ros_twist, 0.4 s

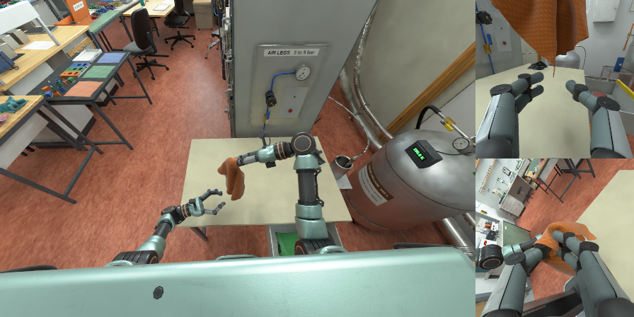R 462 -22 1160, 11 86 -49, 64 -44 -63, 0, tips 0 -8 145, 12 4 148, -12 0 146. L 414 63 924, 28 -96 4, -96 -28 -1, 34, tips 0 26 145, 12 -25 146, -12 -25 146. Base. Head -3 55. Camera 125 -3 1666, 57 -3 -82, -5 -100 0

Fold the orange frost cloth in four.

right_twist: {linear: {x: 0.001, y: 0.001, z: 0.050}, angular: {x: 0.00, y: 0.00, z: 0.00}}
right_gripper: {position: 0.000}
right_thumb: {thumb_x: 0.000, thumb_y: 0.000, thumb_z: 0.000}
right_index: {index_x: 0.000, index_y: 0.000, index_z: 0.000}
right_middle: {middle_x: 0.000, middle_y: 0.000, middle_z: 0.000}
left_twist: {linear: {x: 0.005, y: -0.019, z: 0.049}, angular: {x: -0.23, y: -0.05, z: 0.00}}
left_gripper: {position: 0.034}
left_thumb: {thumb_x: 0.000, thumb_y: 0.000, thumb_z: 0.000}
left_index: {index_x: 0.000, index_y: 0.000, index_z: 0.000}
left_middle: {middle_x: 0.000, middle_y: 0.000, middle_z: 0.000}
cmd_vel: {linear: {x: 0.000, y: 0.000}, angular: {z: 0.000}}
head: {pan: 0.00, tilt: 0.00}
